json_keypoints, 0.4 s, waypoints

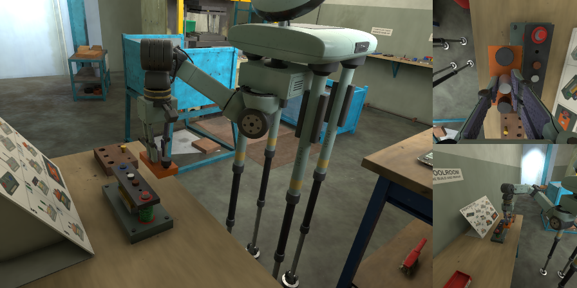R 615 -28 163, 0 -1 -100, 98 -18 0, 21. Base. Camera 1000 522 523, -67 -60 -44, -69 72 7
{"arm": {"points": [614.2, -26.9, 282.8, 594.7, -23.9, 162.7, 634.7, -31.2, 162.9]}, "base": [0.0, 0.0, 0.000]}

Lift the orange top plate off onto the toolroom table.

{"arm": {"points": [586.7, -26.7, 212.8, 570.5, -24.2, 92.8, 602.3, -30.0, 92.8]}, "base": [0.1, 0.2, 0.000]}
